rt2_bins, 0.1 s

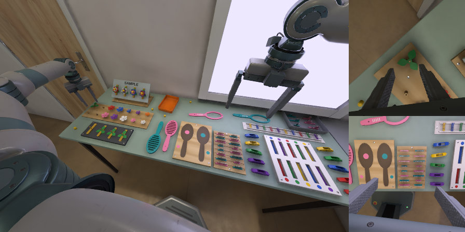R 511 -108 296, 0 0 -100, 0 -100 0, 128. L 495 801 57, 0 -1 -100, 91 -41 1, 55. Base. Camera 129 32 592, 63 25 -74, 36 -93 0

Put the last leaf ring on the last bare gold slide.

0 128 128 128 128 128 128 0 128 129 128 128 128 128 145 128 128 128
